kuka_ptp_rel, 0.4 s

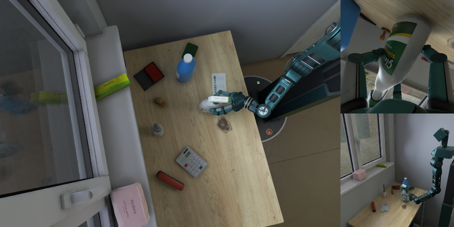R joints -45 -13 81 -79 -81 10, 430 58 85, 95 0 -30, 0 100 0, 80, tips 0 -40 152, 48 28 156, -43 25 156. Torso joints 814. Camera 698 298 1392, -3 -18 -98, -99 15 1

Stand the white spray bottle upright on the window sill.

PTP_REL {A1 0.18, A2 -0.85, A3 3.07, A4 0.24, A5 -0.27, A6 -2.19}
GRIP(64.6)
SET_middle({middle_x 1.3, middle_y -1.2, middle_z -0.5})
